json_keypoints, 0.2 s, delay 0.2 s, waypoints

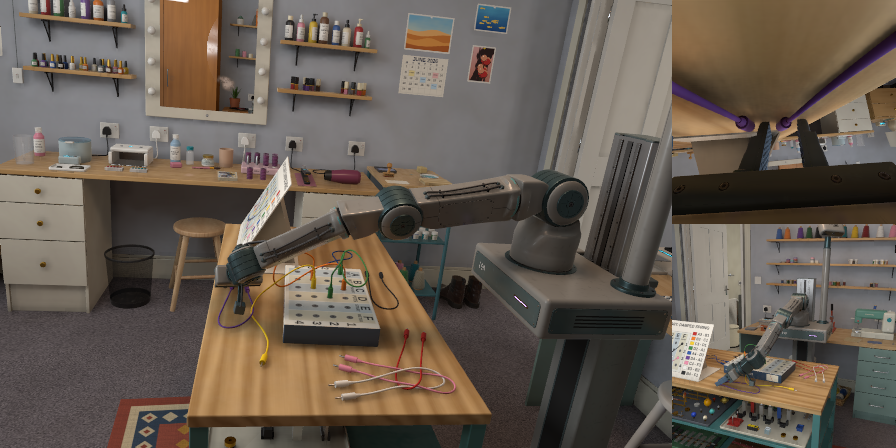R 779 -200 817, 13 -81 -57, 99 15 1, 28. Base. Camera 774 1093 1393, -18 -94 -29, -98 16 9
{"arm": {"points": [763.3, -102.2, 885.8, 755.1, -203.1, 817.1, 802.5, -195.9, 817.6]}, "base": [0.0, 0.0, 0.000]}

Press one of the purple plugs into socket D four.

{"arm": {"points": [763.0, -103.1, 884.9, 769.0, -201.0, 815.1, 788.8, -197.9, 815.3]}, "base": [-0.3, 0.0, 0.000]}
